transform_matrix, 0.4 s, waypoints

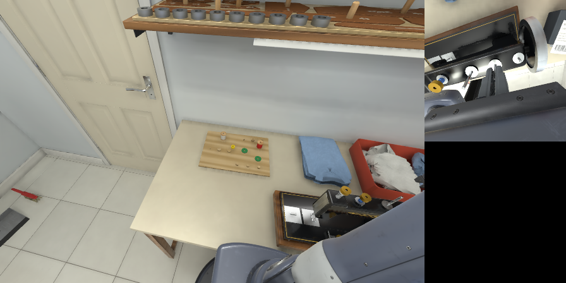R 331 -362 280, -1 0 -100, 4 -100 0, 5. Base. Camera 18 167 766, 65 13 -74, 20 -98 0
matrix: 0.999 0.038 -0.013 0.331 0.038 -0.999 0.003 -0.362 -0.013 -0.003 -1.000 0.280; gripper: 0.005
base: 0.000 0.000 0.000

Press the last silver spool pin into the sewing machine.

matrix: 0.999 0.038 -0.013 0.331 0.038 -0.999 0.003 -0.361 -0.013 -0.003 -1.000 0.281; gripper: 0.020
